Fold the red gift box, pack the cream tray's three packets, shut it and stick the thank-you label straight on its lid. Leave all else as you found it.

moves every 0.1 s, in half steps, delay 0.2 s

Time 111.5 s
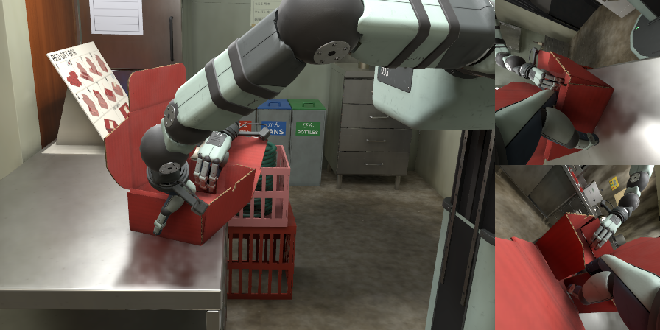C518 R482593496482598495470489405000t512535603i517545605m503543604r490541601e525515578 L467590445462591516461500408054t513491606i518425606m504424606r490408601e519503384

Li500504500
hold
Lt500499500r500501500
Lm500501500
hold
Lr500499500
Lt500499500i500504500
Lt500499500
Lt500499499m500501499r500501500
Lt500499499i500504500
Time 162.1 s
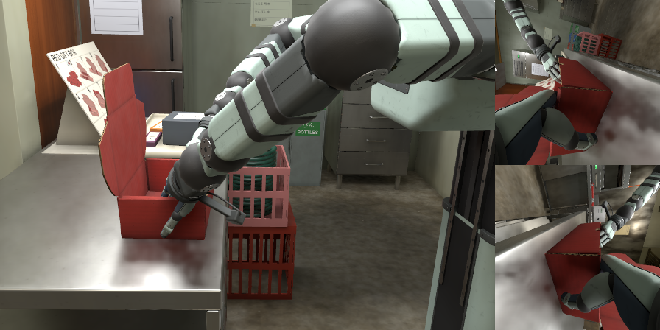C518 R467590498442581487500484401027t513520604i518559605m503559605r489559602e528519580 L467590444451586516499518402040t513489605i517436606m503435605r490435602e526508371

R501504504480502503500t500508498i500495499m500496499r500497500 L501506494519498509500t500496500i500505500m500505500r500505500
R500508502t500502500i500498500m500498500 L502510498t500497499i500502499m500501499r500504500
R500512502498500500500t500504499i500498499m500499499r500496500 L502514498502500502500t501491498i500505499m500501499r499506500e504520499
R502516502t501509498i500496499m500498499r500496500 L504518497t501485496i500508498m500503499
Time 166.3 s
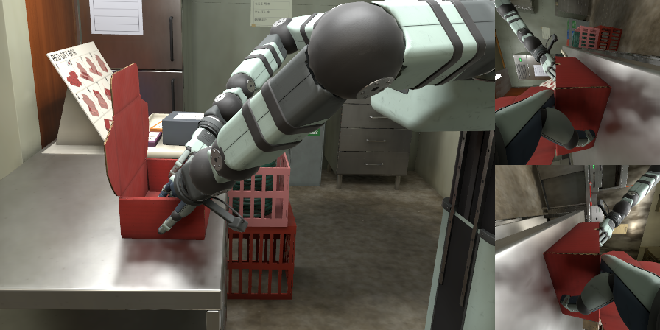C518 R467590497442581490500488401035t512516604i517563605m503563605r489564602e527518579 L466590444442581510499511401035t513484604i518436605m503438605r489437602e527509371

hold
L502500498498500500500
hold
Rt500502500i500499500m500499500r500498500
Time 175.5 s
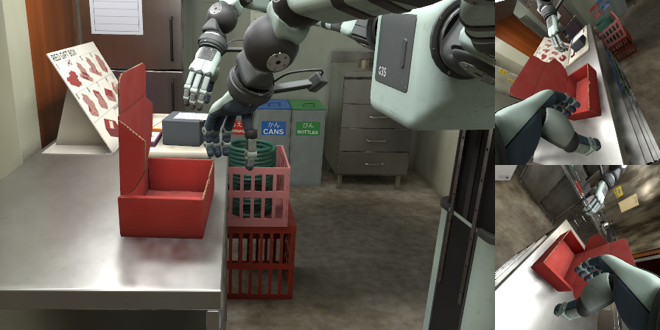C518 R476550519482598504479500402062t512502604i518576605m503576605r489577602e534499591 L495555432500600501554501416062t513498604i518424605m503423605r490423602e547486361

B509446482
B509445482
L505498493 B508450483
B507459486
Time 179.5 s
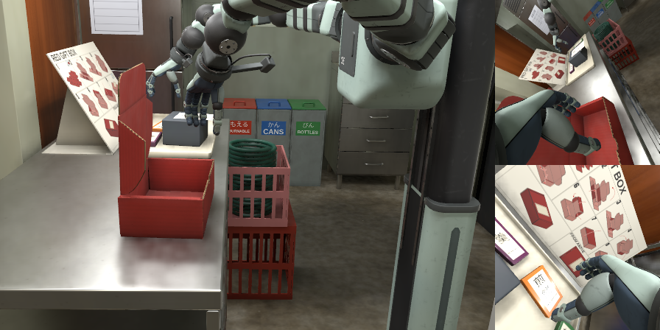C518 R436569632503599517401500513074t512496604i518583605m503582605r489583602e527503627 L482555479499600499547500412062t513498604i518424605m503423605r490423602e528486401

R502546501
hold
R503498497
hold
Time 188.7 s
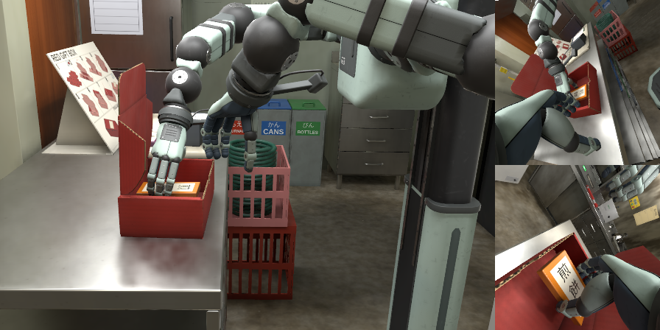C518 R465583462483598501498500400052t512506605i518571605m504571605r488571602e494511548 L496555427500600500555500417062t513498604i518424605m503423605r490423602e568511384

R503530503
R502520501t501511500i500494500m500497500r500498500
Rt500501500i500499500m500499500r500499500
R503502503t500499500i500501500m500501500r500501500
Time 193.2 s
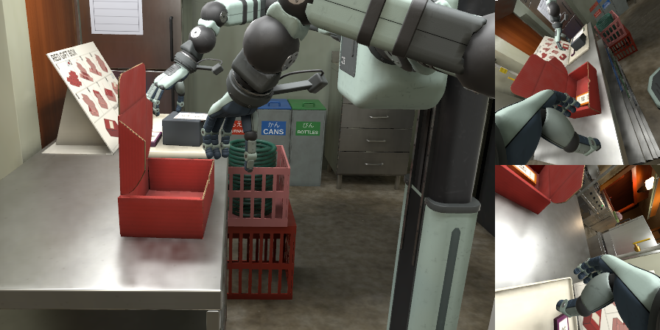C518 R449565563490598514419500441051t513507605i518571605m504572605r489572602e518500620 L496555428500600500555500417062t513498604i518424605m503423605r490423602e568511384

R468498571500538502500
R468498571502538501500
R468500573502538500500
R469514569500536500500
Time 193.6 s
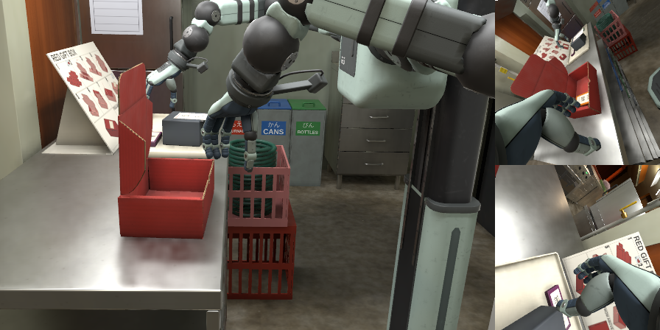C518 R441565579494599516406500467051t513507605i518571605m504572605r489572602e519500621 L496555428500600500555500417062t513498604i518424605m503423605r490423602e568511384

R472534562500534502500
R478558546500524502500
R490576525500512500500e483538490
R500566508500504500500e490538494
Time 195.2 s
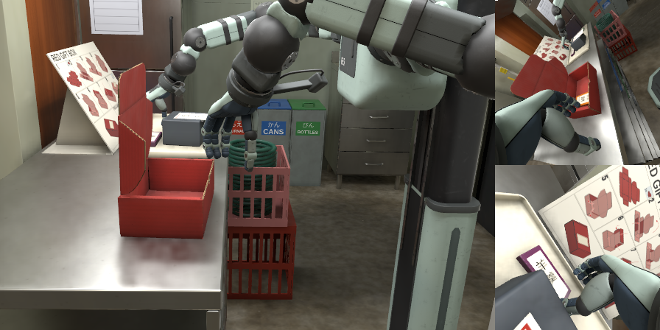C518 R432585603500598517400500500048t513509604i518569605m504570605r489570602e516508619 L496555428500600500555500417062t513498604i518424605m503423605r490423602e568511384

R504528501
R504526501
R504520501
hold
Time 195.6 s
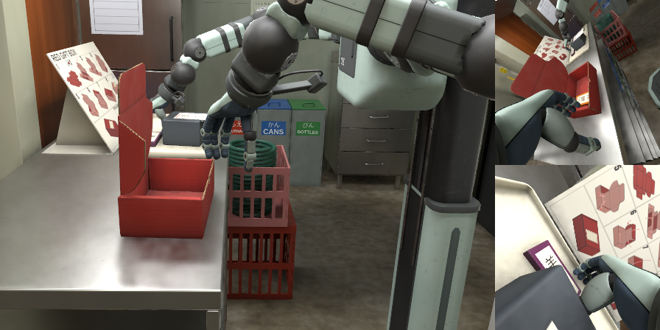C518 R432591603500598517400500500048t512509604i518569605m504570605r489570602e515511618 L496555427500600500555500417062t513498604i518424605m503423605r490423602e568511384

hold
hold
R504500499t500503500i500496500m500496500r500496500
R506500501t500507500i500493500m500493500r500493500
Rt501510500i500490500m500490500r500490500
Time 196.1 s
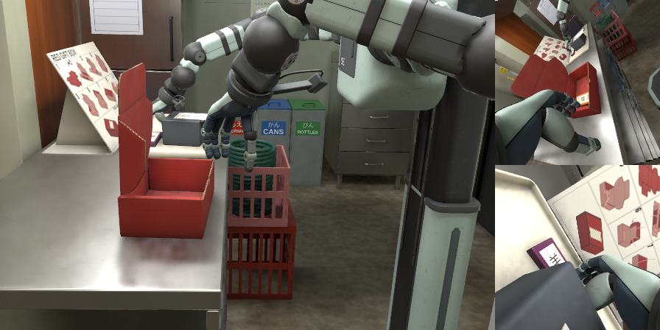C518 R432593603500598517400500500046t512510604i518569605m504569605r489569602e515512617 L496555428500600500555500417062t513498604i518424605m503423605r490423602e568511384

Rt501502500i500499500m500499500r500495500
Rt501508499i500496500m500499499
Rt501517497i500493499m500498499r500497499
Rt501521495i500490498m500495498
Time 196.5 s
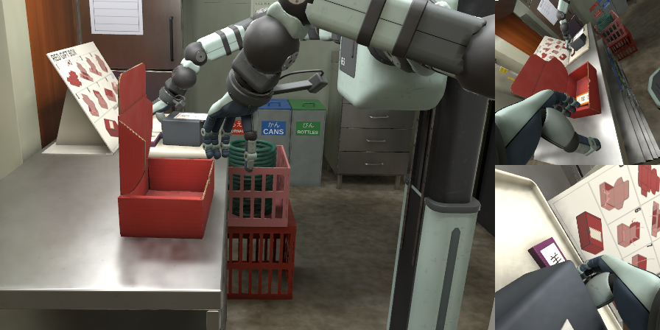C518 R432593603500598517400500500038t513514605i518564605m504564606r489563603e515512618 L496555428500600500555500417062t513498604i518424605m503423605r490423602e568511384

Rt501519495
Rt501520495i500488498m500493499
Rm500493499
Rt500520495
hold
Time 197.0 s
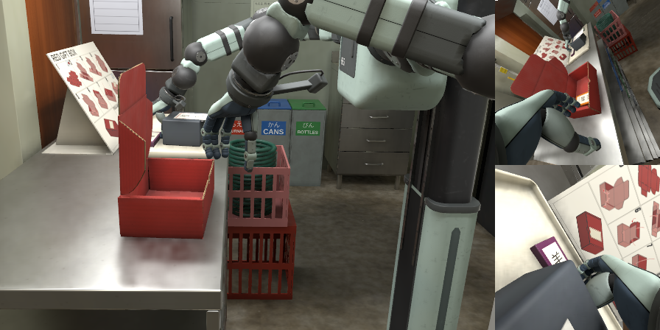C518 R432593603500598517400500500035t513516604i518564605m503564605r489563602e515512618 L496555428500600500555500417062t513498604i518424605m503423605r490423602e568511384

R504496499
R504480499
R502456500
R502426500 L504498499500500500500
R504408499e511470510
R504404499e508466506
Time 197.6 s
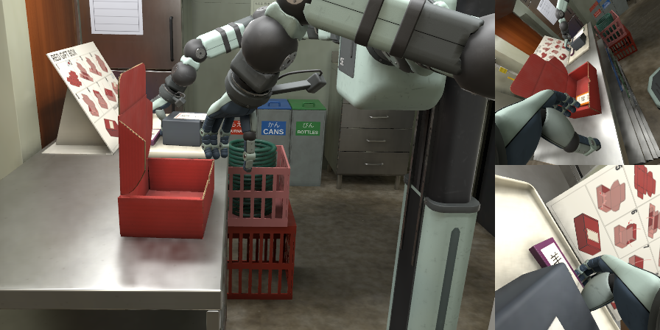C518 R432590603500598517400501500035t513516604i518564605m503564605r489563602e516510618 L496555428500600500555500417062t513498604i518424605m503423605r490423602e568511384

R503408495500498500500e504462501
R510422473500486500500t499520495r501497499e507468503
R521440450500474500500e510480506
R529466433500468500500e507488504
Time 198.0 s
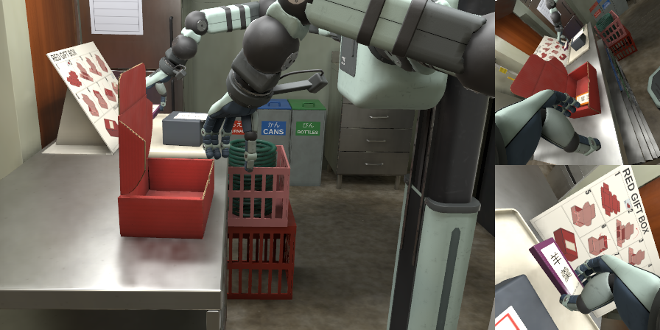C518 R433570603500598518400500499035t513516604i518564605m503563605r489563602e518503620 L496555428500600500555500417062t513498604i518424605m503423605r490423602e568511384

R532490427500464500500
R531500423500462500500
R531502423500462498500
R533502422500460498500
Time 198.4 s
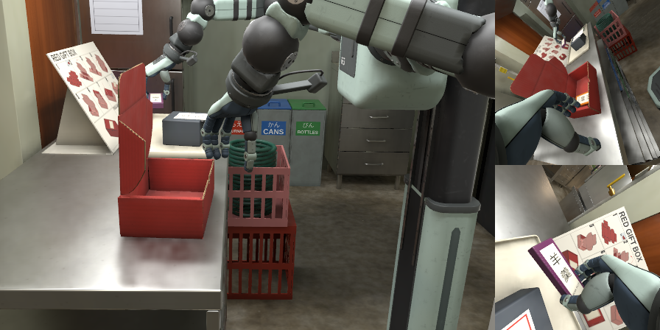C518 R438562589495598517403500476035t512516604i518563605m503564605r490563602e521499622 L496555427500600500555500417062t513498604i518424605m503423605r490423602e568511384

R533502424500460500500
R533502424500462500500
R531500425498462500500e488506491
R531500425498462500500e482508486
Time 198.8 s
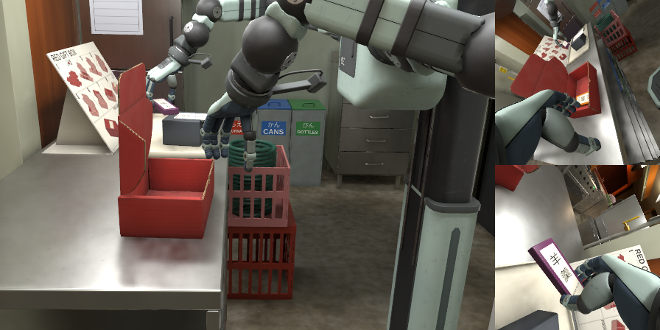C518 R444563572491598516414500449035t512516604i518563605m503564605r490563602e520499621 L496555427500600500555500417062t513498604i518424605m503423605r490423602e568511384

R531502425500462500500
R531502425500462500500
R531502425500462498500
R531502425498462499500
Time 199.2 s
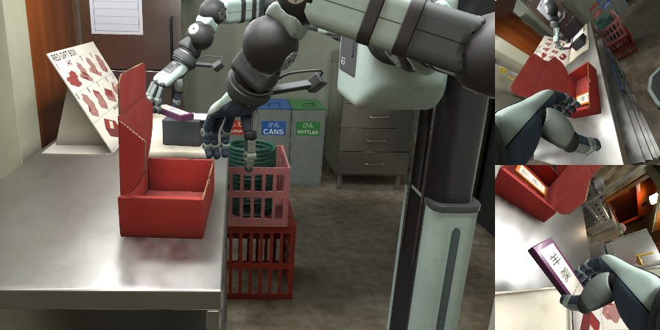C518 R450563555487598512432500426035t512516604i518563605m503564605r490563602e517499618 L496555427500600500555500417062t513498604i518424605m503423605r490423602e568511384

R531500425498462500500
R532500427500460500500e472502468
R531502425500460500500e468506462
R530504419500462500500
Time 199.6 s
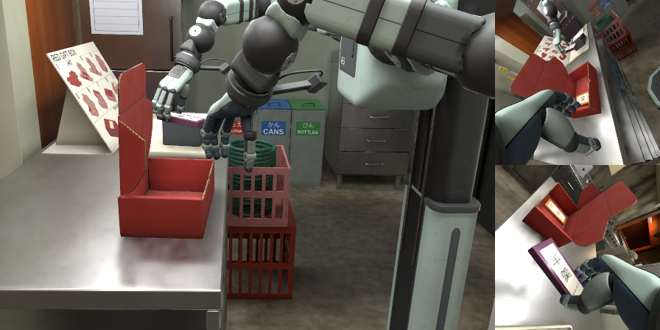C518 R457564538484598508456500410035t512516604i518563605m503564605r490563602e511498612 L496555427500600500555500417062t513498604i518424605m503423605r490423602e568511384

R527502413498464500500
R521506405500468500500
R513510398500474500500
R502514395500484500500e459516407
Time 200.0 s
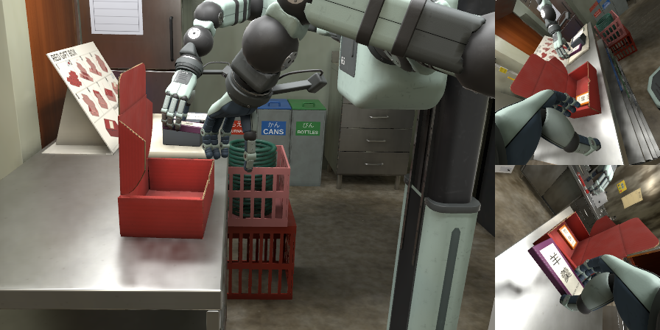C518 R463565520482598503484500401035t512516604i518563605m503564605r490563602e504499602 L496555427500600500555500417062t513498604i518424605m503423605r490423602e568511384

R492516395498492500500
R486516396 L503498503
R486514405
R494508442
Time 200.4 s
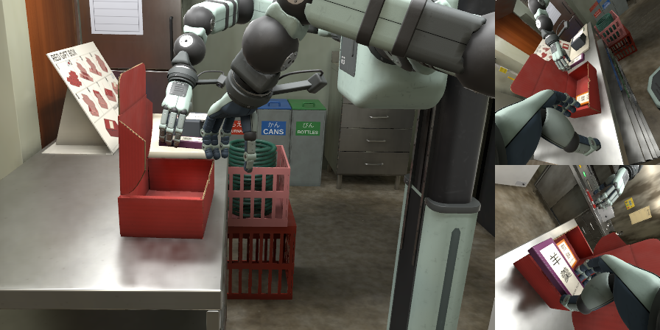C518 R463568494483598500498500400035t512516604i518563605m503564605r490563602e494501577 L496555427500600500555500417062t513498604i518424605m503423605r490423602e568510384

R500500482
Rt499520495i499488497m501493498r500498500
hold
hold
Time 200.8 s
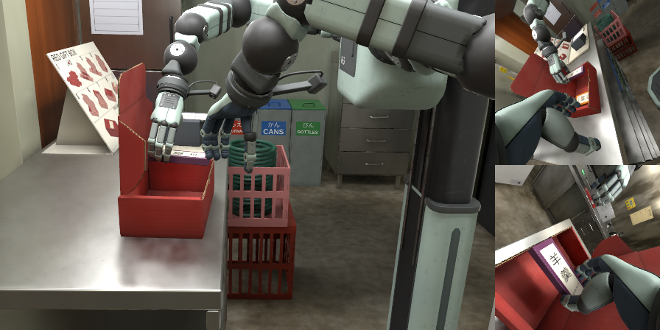C518 R461570483483598500498500400035t512516604i518563605m503564605r490563602e493502569 L496555427500600500556500417062t513498604i518424605m503423605r490423602e568510384

hold
R496514501502500500500
R492530500
R492548502
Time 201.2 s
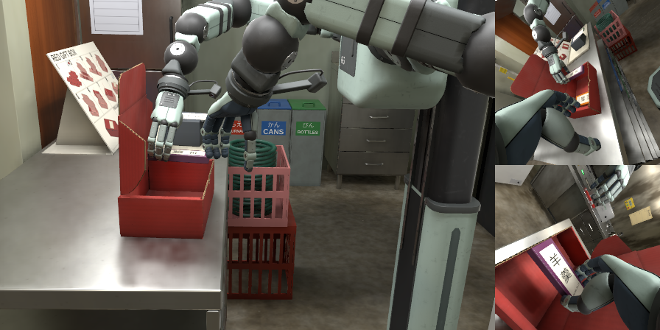C518 R461570483482598500498499400035t511516604i517563605m504563605r489564602e493502569 L496555427500600500555500417062t513498604i518424605m503423605r490423602e568510384

R497560503e495544489
R501566504e500550492
R502564501
R504548501
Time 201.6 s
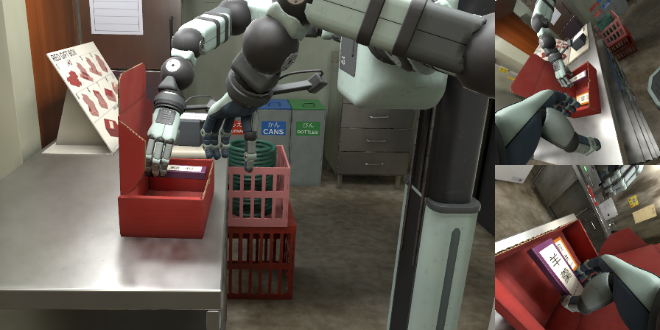C518 R459580483483599501498501400035t511516604i517563605m504563605r489564602e492508567 L496555427500600500555500417062t513498604i518424605m503423605r490423602e568510384

R502528501
R503522503
R503520503t501515497i500492499m500495499
R502512501t500505500i500497500m500498500r500499500
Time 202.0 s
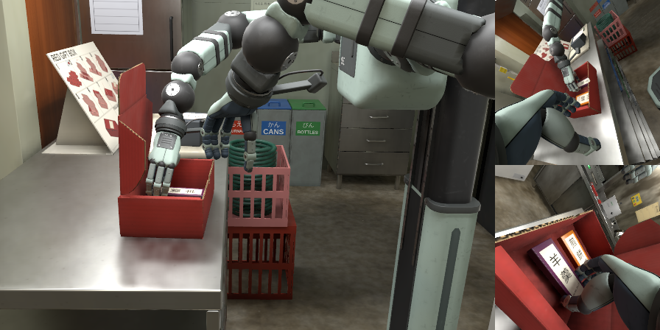C518 R459591483483599501498500400035t511516604i517563605m504563605r489564602e493515565 L496555427500600500555500417062t513498604i518424605m503423605r490423602e568511384

Rt500499500i500501500m500501500r500501500
hold
Ri500502500m500502500r500502500
Rt500501500i500503500r500502500
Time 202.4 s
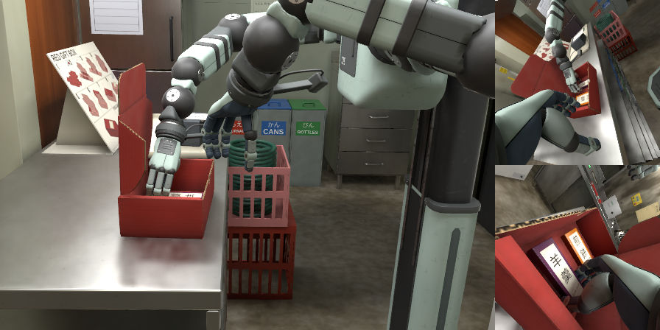C518 R459594483483598500498500400038t511513605i517563605m504564605r489565602e493516565 L496555427500600500555500417062t513498604i518424605m503423605r490423602e568511384

R503502503t500498500i500505501m500503500r500504500
Rt501494500i500509501m500505500r500505500
Ri500511501
Rt501497500i500511500
Ri501511500
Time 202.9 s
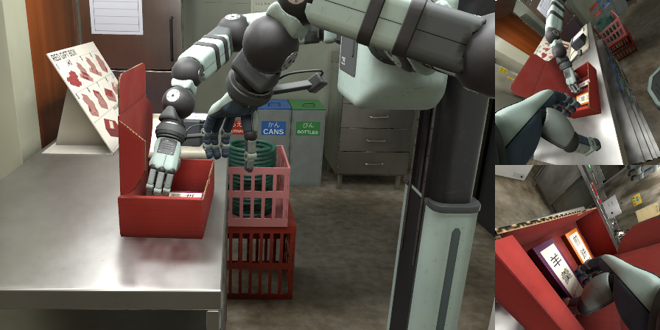C518 R459594483483598500498500400044t511510605i517565605m504568605r489569602e493516565 L496555427500600500555500417062t513498604i518424605m503423605r490423602e568511384

hold
Rt501501500m499500500
hold
hold
R504470501i501503500
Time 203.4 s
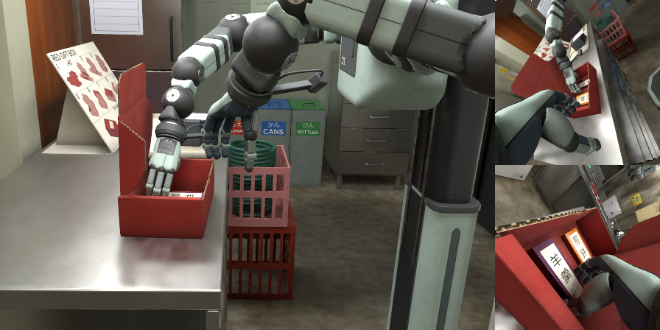C518 R459594483483598500498500400051t512508605i517574605m504570605r489570602e493516565 L496555427500600500555500417062t513498604i518424605m503423605r490423602e568511384

R506436501i501502500
R509408502i500496500e497446513
R514400509i499494500e501446520
R518408531e505448538
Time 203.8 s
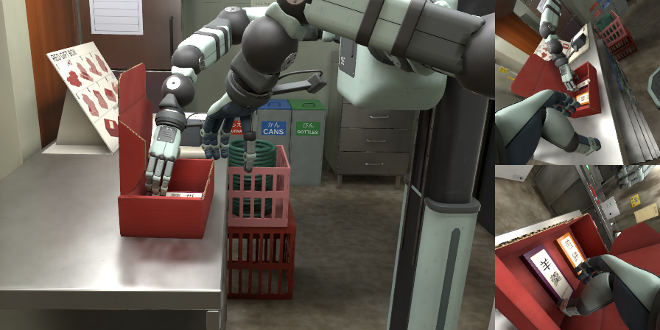C518 R460582483483598501498500400051t513509605i518575605m503570605r489570602e492509567 L496555427500600500555500417062t513498604i518424605m503423605r490423602e568511384

R520426559e510456559
R520452584e517470578
R518478601e523484589
R519490606e528498594
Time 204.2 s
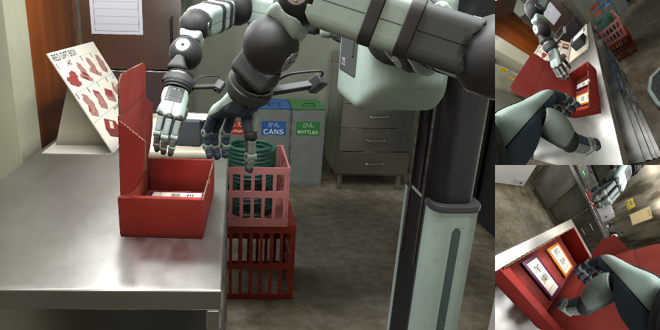C518 R463567491482598501498500400049t513509605i517571605m503570605r489570602e494501575 L496555427500600500555500417062t513498604i518424605m503423605r490423602e568511384

R518492601
R512496561
R507500521
hold
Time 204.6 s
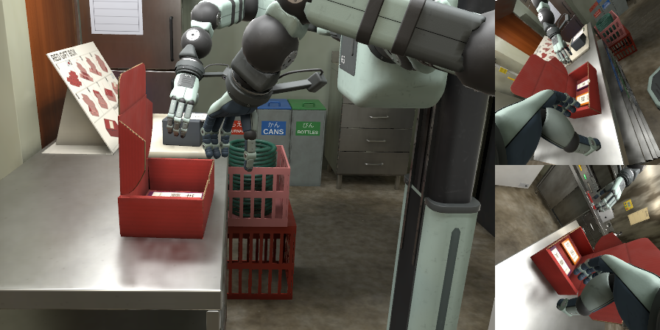C518 R466565513482598501497500400049t513509605i517570605m503570605r489570602e500499596 L496555428500600500555500417062t513498604i518424605m503423605r490423602e568510384

hold
hold
Rt500495500i500506499m500503500
Rt500482499i500520496m500514499r500508499
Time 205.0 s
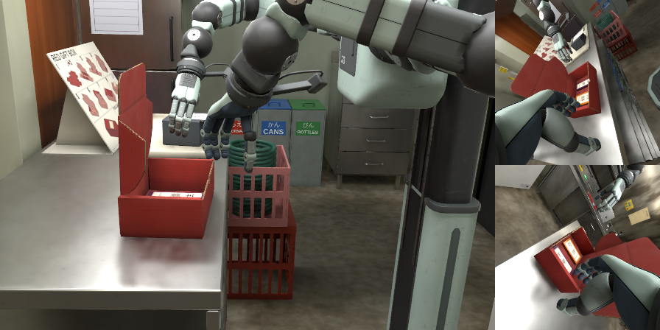C518 R467565513482598501498500400049t513509605i517570605m503570605r489570602e501499598 L496555427500600500555500417062t513498604i518424605m503423605r490423602e568510384

Rt500469493i500529491m500527494r500517498
Rt500468487i500529488m500533488r500528493
Rt498476486i500521488m500528486r501528490
Rt499488490i500513491r500525487
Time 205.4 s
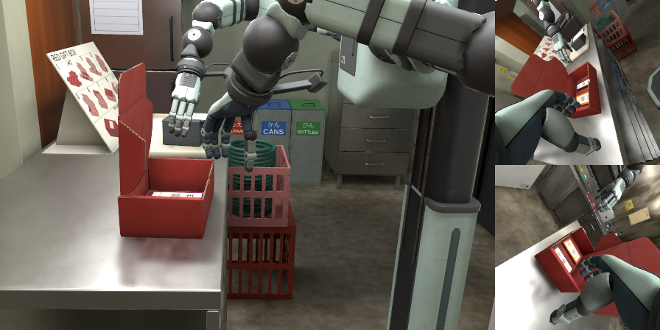C518 R467565513482598501498500400081t513487602i517593600m503588603r489582601e501499598 L496555427500600500555500417062t513498604i518424605m503423605r490423602e568510384

Rt500495495
Rt501498497
R500498510500502500500
R498500546500514500500
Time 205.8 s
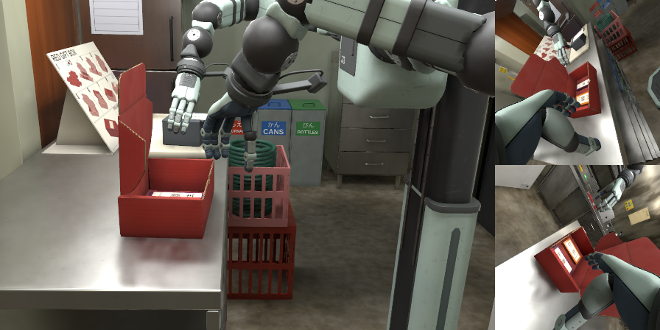C518 R467565513482598501498500400081t512470590i517610590m503610591r489610588e501499598 L496555427500600500555500417062t513498604i518424605m503423605r490423602e568510384

R496500585500526500500
R494500606498532500500
R495500610498534500500e556512573
R495502608500534500500e556514563
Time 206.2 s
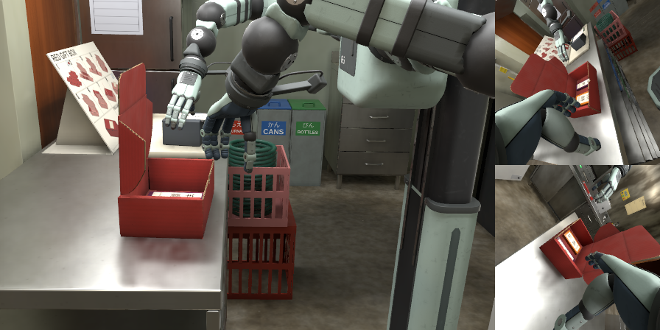C518 R465565525483598503485500401081t513469589i517610589m503610590r489611587e505498605 L496555427500600500555500417062t513498604i518424605m503423605r490423602e568510384

R492500605502534500500e557508556
R493500602500532500500e560510554
R494502604500534500500
R494502606500534500500
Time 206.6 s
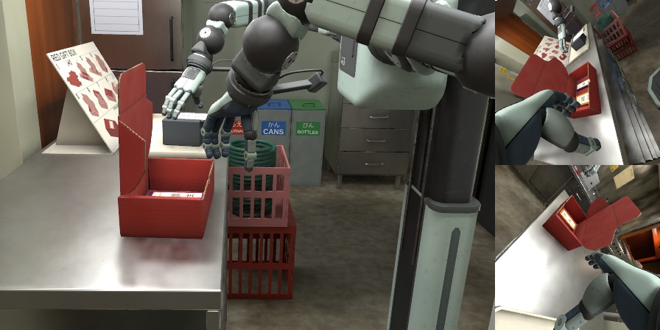C518 R464565549484598507460500408081t513469589i517610589m503610590r489611587e518501620 L496555428500600500556500417062t513498604i518424605m503423605r490423602e568511384

R492500607500532500500
R492500607500532500500
R492500605500534500500
R494500604502534500500
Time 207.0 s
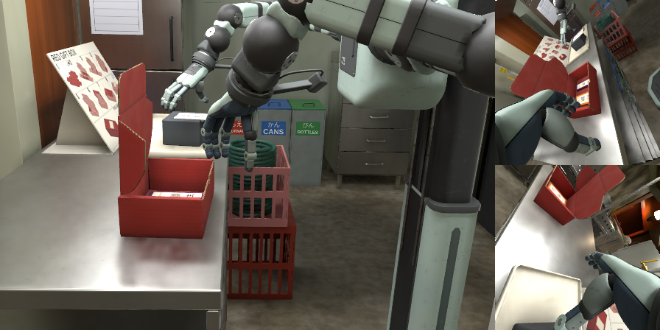C518 R462566572486599510439500421081t513469589i517610589m503610590r489611587e532503630 L496555428500600500555500417062t513498604i518424605m503423605r490423602e568511384

R494500604502534500500
R492502605500534500500
R492502607500532500500
R492500607500532502500
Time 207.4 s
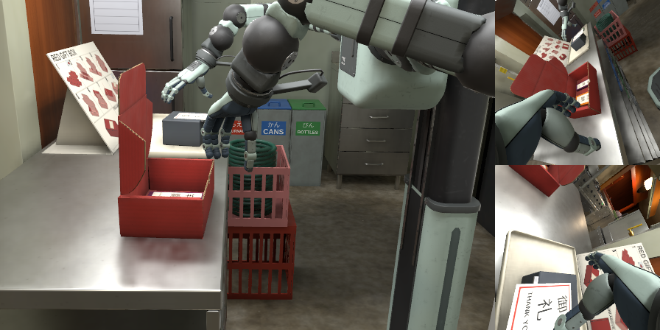C518 R460566598490599514418500442081t513469589i517610589m503610590r489611587e544505635 L496555428500600500555500417062t513498604i518424605m503423605r490423602e568511384

R494500604500534502500
R494500604502534500500
R492500605502534500500
R492500605500534500500
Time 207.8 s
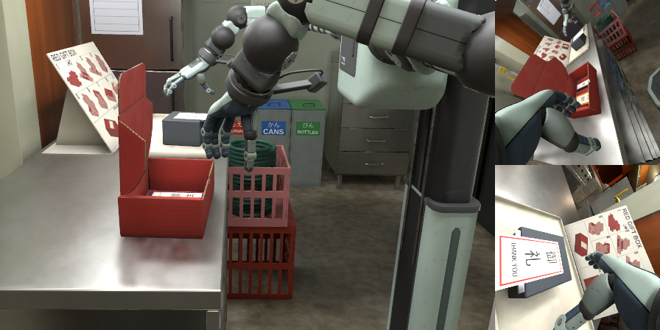C518 R458567619493599516408500461081t513469589i517610589m503610590r489611587e549506636 L496555428500600500555500417062t513498604i518424605m503423605r490423602e568511384

R492500605500534500500
R492500605500532502500
R493504602502532501500
R495524590502528500500e474508494
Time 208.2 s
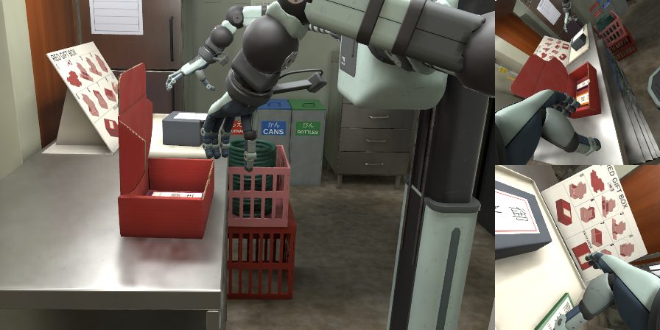C518 R456567642498599517401500486081t513469589i517610589m503610590r489611587e549506636 L496555428500600500555500417062t513498604i518424605m503423605r490423602e568511384

R496546571502524500500
R498568542500514500500
R500574516
R505550503
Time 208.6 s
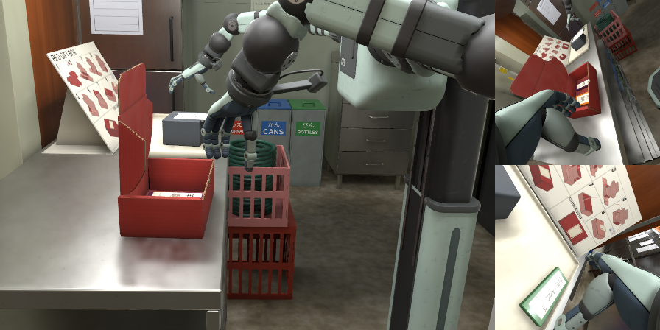C518 R455574660501599517400500506081t513469589i517610589m503610590r489611587e544507635 L496555428500600500556500417062t513498604i518424605m503423605r490423602e568511384

R504514499502500501500
hold
hold
R501498498
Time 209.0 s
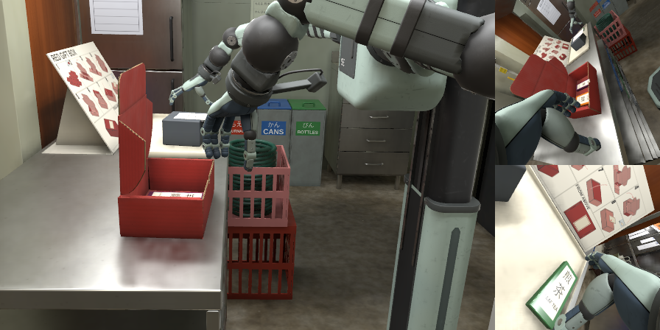C518 R455583661501598518400500506081t513469589i517610589m503610590r489611587e541510634 L496555428500600500555500417062t513498604i518424605m503423605r490423602e568511384

hold
R501500498
R501498496
hold
R501498498
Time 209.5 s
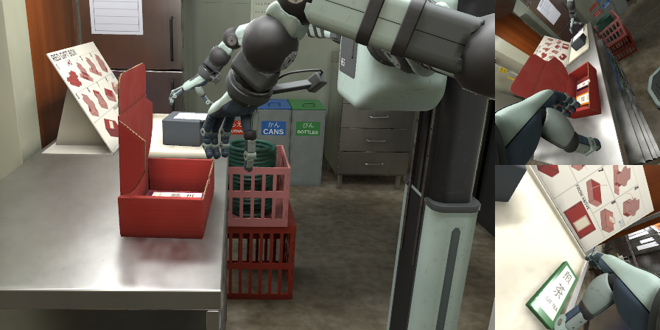C518 R455583661501598518400500506081t513469589i517610589m503610590r489611587e541510634 L496555428500600500555500417062t513498604i518424605m503423605r490423602e568511384

hold
hold
R498520500500502500500
R494540501498502500500
R495540503
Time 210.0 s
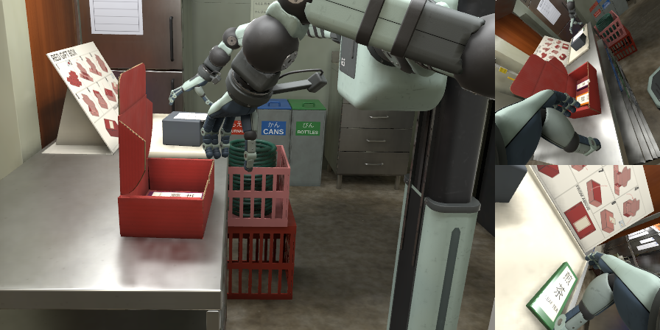C518 R454585660501598518400500507081t513469589i517610589m503610590r489611587e540510634 L496555428500600500555500417062t513498604i518424605m503423605r490423602e568511384

R499532502
R502526500
R504524499
R504514499
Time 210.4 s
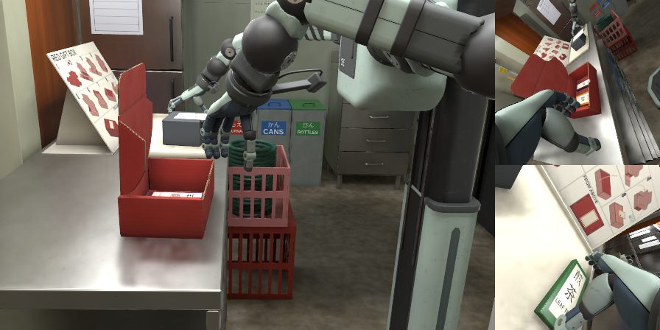C518 R453592661501599517400500507081t513469589i517610589m503610590r489611587e537512633 L496555428500600500555500417062t513498604i518424605m503423605r490423602e568511384

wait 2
Rt500501502i500498502m501499502r500498502
Rt500505505i500495505m501495505r500495505
Rt500508507i500492507m500492507r500491507
Rt500511508i500490508m500489508r500489508
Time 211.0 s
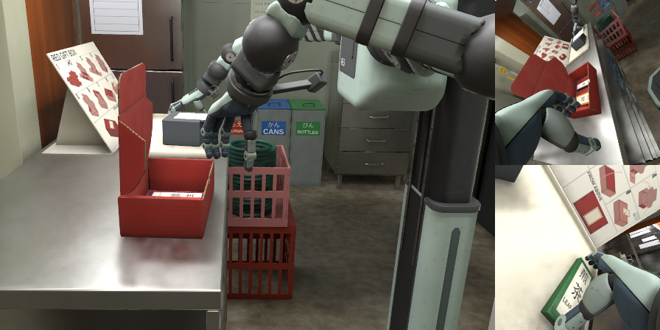C518 R454595661501599517400500507081t512469589i517610590m503610591r489611588e536514632 L496555428500600500555500417062t513498604i518424605m503423605r490423602e568511384

Ri500489508m500489508r500489508
Rt500504503m500491506r500492505
Rt500500499i500497501m500501498r500499501
Rr500499500
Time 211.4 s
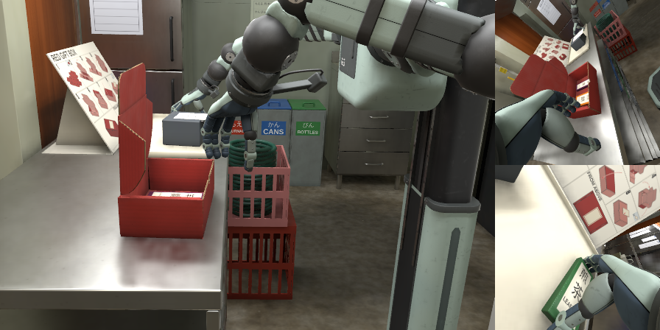C518 R453595661501599517400499507081t512477596i517601598m503600600r489599597e536514632 L496555428500600500555500417062t513498604i518424605m503423605r490423602e568511384

Rt500505502i500493503m500497500r500499500
Rt500509504m500494503r500499500
Rt500509504i500492504
Rt500508504i500491504
